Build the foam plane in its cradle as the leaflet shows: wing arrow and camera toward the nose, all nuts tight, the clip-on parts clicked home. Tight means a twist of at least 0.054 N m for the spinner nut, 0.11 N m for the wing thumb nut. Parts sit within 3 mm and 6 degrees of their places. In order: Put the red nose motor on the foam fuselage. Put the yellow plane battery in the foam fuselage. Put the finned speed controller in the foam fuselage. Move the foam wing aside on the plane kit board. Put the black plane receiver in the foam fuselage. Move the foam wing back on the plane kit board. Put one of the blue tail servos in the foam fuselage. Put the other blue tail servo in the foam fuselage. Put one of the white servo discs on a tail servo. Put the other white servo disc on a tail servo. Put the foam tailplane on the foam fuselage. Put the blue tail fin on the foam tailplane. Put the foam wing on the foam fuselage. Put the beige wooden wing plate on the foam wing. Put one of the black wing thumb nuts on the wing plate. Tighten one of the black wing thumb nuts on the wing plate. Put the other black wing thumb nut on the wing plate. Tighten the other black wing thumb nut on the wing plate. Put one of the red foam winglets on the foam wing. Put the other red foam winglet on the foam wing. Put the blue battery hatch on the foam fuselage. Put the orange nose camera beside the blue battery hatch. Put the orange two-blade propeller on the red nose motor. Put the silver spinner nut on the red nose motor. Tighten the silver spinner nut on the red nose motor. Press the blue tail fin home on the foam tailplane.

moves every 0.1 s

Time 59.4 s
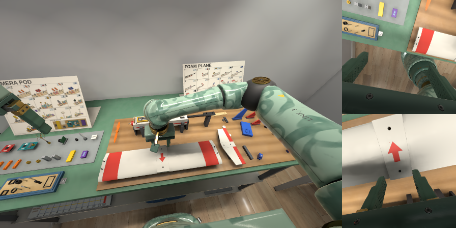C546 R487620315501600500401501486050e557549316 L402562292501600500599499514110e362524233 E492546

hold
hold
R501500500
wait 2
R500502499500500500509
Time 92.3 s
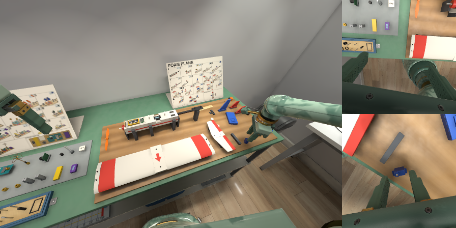C546 R598628330500600499537500593038e628544272 L402562292501600500599499514110e362524234 E492546

R501513500
R499514500
R500513500
R501509499
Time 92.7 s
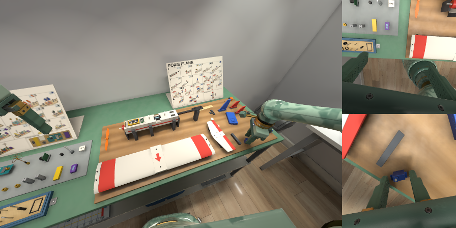C546 R599635330501600499537501593038e627545273 L402562292501600500599499514110e362524233 E492546

hold
hold
hold
R500499500500500499462
hold
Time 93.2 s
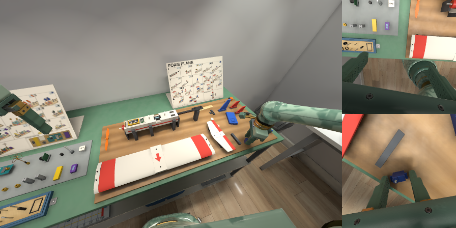C546 R599635330501600499537500593026e627546274 L402562292501600500599499514110e362524234 E492546

hold
hold
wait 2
R499497500
R497492500500498500500
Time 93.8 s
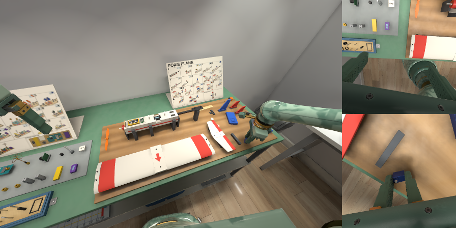C546 R599635330502600499536500593022e627545274 L402562292501600500599499514110e362524233 E492546

R492485502500494500500
R484480504500490500500
R472477508500482500500
R461476511500475500500e489491520
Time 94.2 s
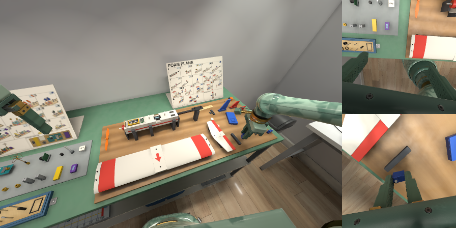C546 R590626333501600500517500599022e626544276 L402562292501600500599499514110e362524234 E492546

R451479514500469500500
R445482516500465500500
R442485517499463500500
R442485517499462501500
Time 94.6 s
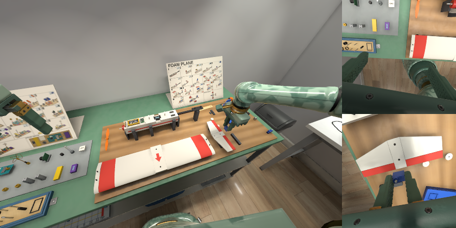C546 R567619340502600499466501594022e616541289 L402563292501600500599499514110e362524234 E492546

R442486517500462501500
R442485517501462501500e460495534
R441485517501462500500
R441485517500462500500
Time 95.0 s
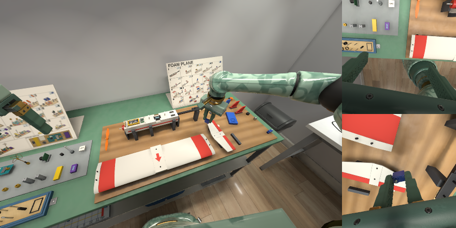C546 R542613348502600499421502561022e599540304 L402563292501600500599499514110e362524234 E492546

R442486517500463501500
R442486517501463501500
R442487517501462501500
R442488517501462500500
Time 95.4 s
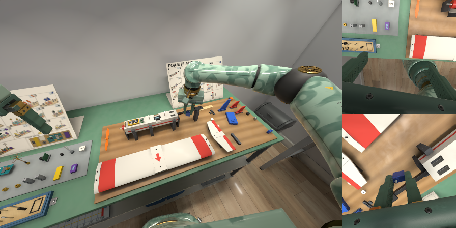C546 R517607355501600499400501509022e578541313 L402563292501600500599499514110e362524234 E492546

R448491516501466500500
R456494514501472501500
R469497510501480501500
R481499507501487501500
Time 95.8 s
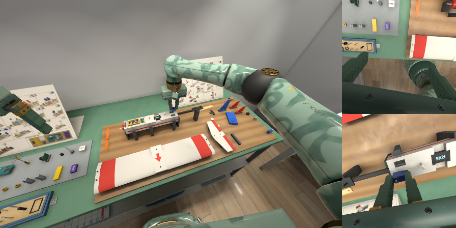C546 R500605360501600499404501472022e558544316 L402563292501600500599499514110e362524234 E492546

R491499504501493500500
hold
hold
hold
hold
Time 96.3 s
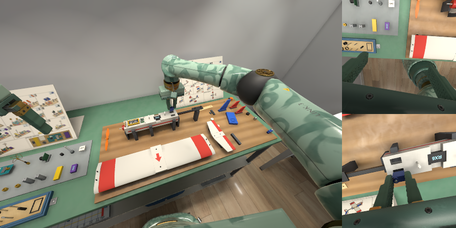C546 R499605361501600500405501468022e555544316 L402563292501600500599499514110e362524234 E492546

hold
R501500500
hold
hold
R501499499
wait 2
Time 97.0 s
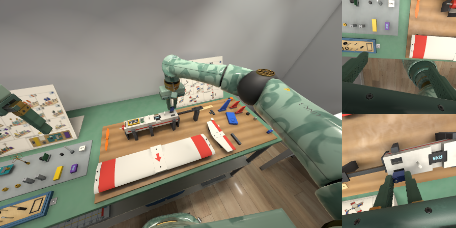C546 R499605361501600500405501469022e555544316 L402563292501600500599499514110e362524234 E492546

R500501501
R500504501
R500507501
R500509501
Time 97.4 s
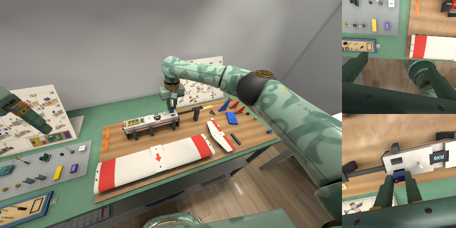C546 R499607361501600499405501468022e554545316 L402563292501600500599499514110e362524233 E492546

R500510500e500502499
R500509499501500501500
hold
hold
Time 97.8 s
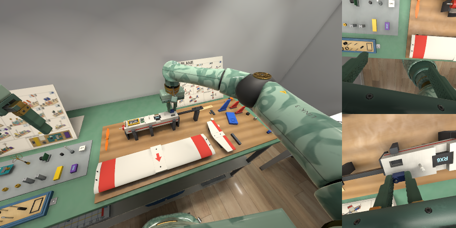C546 R499611361501600500405501468022e555546316 L402563292501600500599499514110e362524234 E492546

hold
R500500500
hold
R500502500
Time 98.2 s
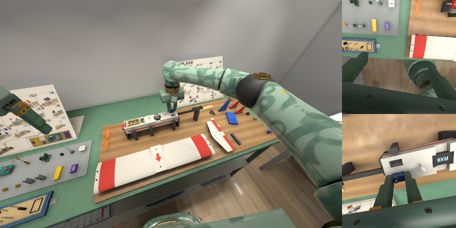C546 R499611362500600500405501469022e555546316 L402563292501600500599499514110e362524233 E492546

R500504500
R500505499
R500505499
hold
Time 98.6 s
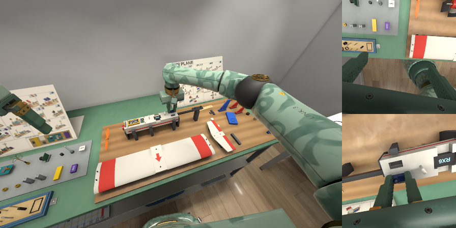C546 R499613362501600500405501469022e554548316 L402563292501600500599499514110e362524234 E492546

hold
hold
R500501500499500500516
hold
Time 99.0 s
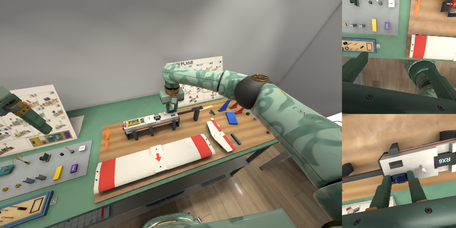C546 R499613362501600500405500469038e554548316 L402563292501600500599499514110e362524234 E492546

R500501499500500500500
hold
R501498499
R500494500
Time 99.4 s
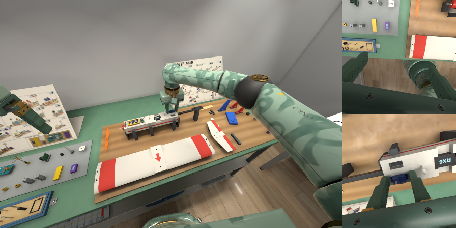C546 R499613361501600500405501469038e554548316 L402563292501600500599499514110e362524234 E492546

R501489500500501500500
R502485499
R510483499500506500500
R520485498500512500500
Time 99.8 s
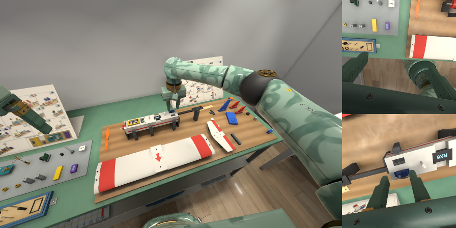C546 R502607361501600500403501475038e557545316 L402563292501600500599499514110e362524234 E492546

R533492497500520500500
R546499495500529500500
R555505495499536500500e549492492
R561508495499539500500e551492488
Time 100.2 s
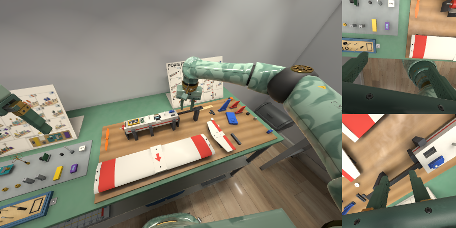C546 R522607360501600501402500519038e574541314 L402563292501600500599499514110e362524233 E492546

R563510494499540500500
R564510494499541500500
R564510494499541500500
R563510494500540500500
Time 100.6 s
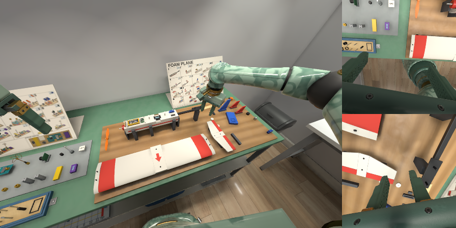C546 R549611357500600500430500571038e594540307 L402562292501600500599499514110e362524233 E492546

R563510494500540500500
R563510494499541500500e533498476
R563510494499541500500
R564509495500540500500
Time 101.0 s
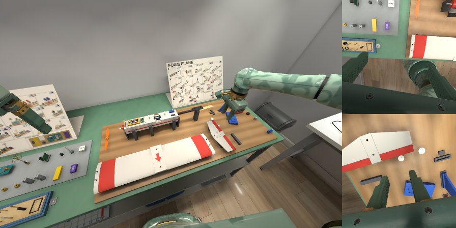C546 R575615354500600500482500598038e609540296 L402562292501600500599499514110e362524233 E492546

R564510494500540500500
R563510494500540500500
R563510495499540499500
R563510495499540500500e512501484
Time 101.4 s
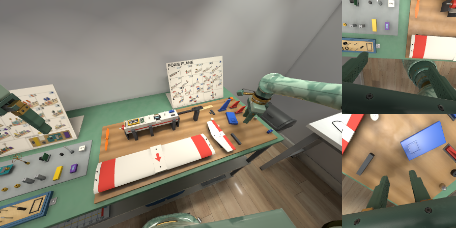C546 R599619352500600500534500594038e618542287 L402562292501600500599499514110e362524233 E492546

R563510494500541500500e510501487
R564510495501541499500
R559509495500538499500
R552508495500533500500
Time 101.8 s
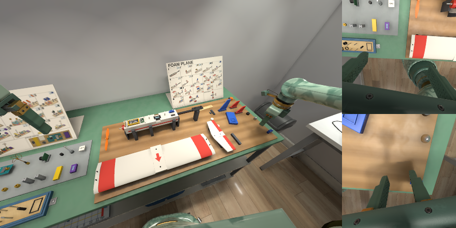C546 R628624350500600500584500554038e621543282 L402562292501600500599499514110e362524233 E492546

R541506497500526500500
R528504498501518500500
R515502499501510499500
R506500499
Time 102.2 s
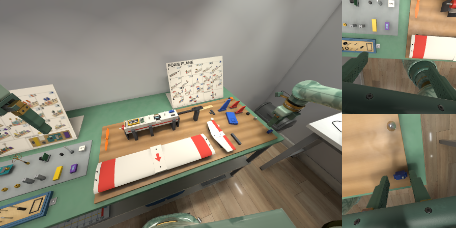C546 R638625349501600500594499533038e621545283 L402562292501600500599499514110e362524233 E492546

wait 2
R500500500
hold
R500500499
R500501498
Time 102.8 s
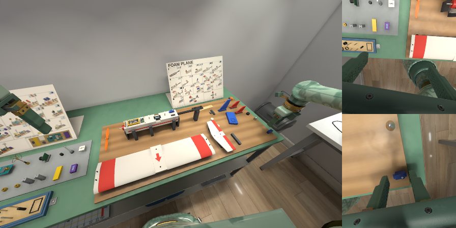C546 R638626348501600500594499533038e621545283 L402562292501600500599499514110e362524233 E492546

R501502496
R502503493
R503505491500501500500
R502508492
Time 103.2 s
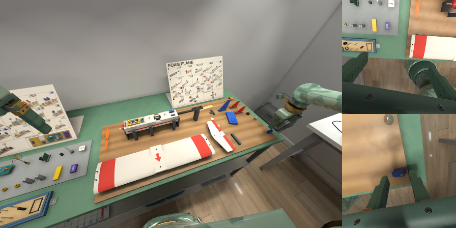C546 R639628346501600500595499533038e623545281 L402562292501600500599499514110e362524234 E492546

R502510494
R500512497
R500514499
R500515500
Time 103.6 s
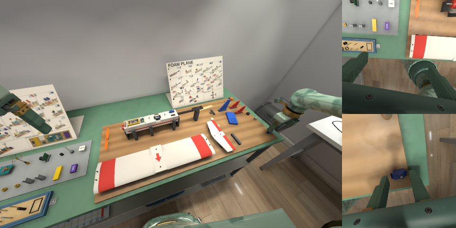C546 R640633345501600500595499533038e622547281 L402562292501600500599499514110e362524233 E492546

R500512500
R500505500500500500500
hold
hold
hold
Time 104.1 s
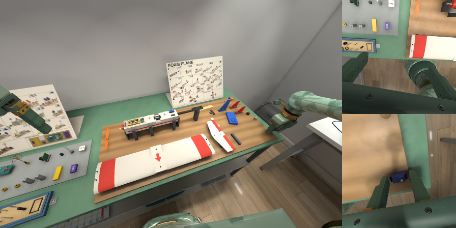C546 R640635345501600500595499533038e621549282 L402562292501600500599499514110e362524233 E492546

hold
R499500499
hold
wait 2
R500499500500500500462
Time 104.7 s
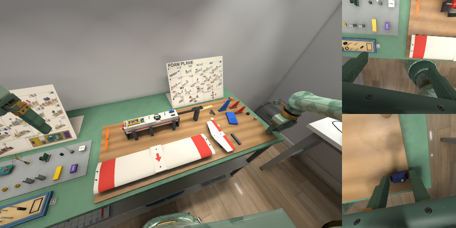C546 R639636345501600500595499533038e621549282 L402562292501600500599499514110e362524233 E492546

hold
hold
hold
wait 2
R499496499
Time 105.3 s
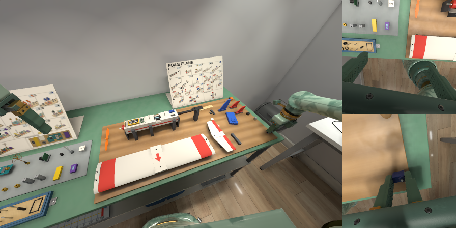C546 R639635345501600500595499533022e621549282 L402562292501600500599499514110e362524233 E492546

R497492500
R490485500e504490497
R481480501e505487495
R467477502e505487493
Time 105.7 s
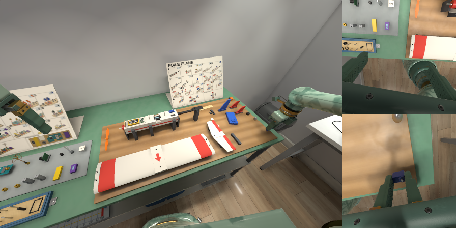C546 R633629345501600500595499532022e623545280 L402562292501600500599499514110e362524233 E492546

R454477502e503488497
R444481503499500501500e499490502
R437485504e494490510
R434488505e490492515
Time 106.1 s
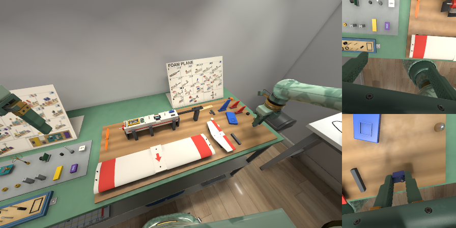C546 R610622347501600500595499532022e623541280 L402562292501600500599499514110e362524234 E492546

R433488504e487493519
R433488504e483493523
R433488504e479492526
R433488504e475491528
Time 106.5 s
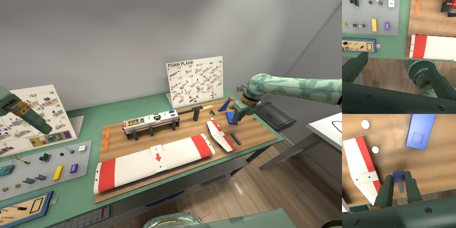C546 R581617349501600500595499532022e616537289 L402562292501600500599499514110e362524234 E492546

R433489503
R434489504
R435488504
R435488504500501501500
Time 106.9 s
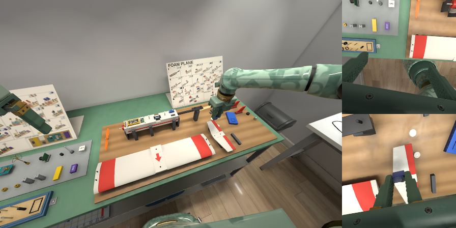C546 R553612351501600500595499532022e603534301 L402562292501600500599499514110e362524233 E492546

R435488504
R434488504e451490524
R434488504
R435489504
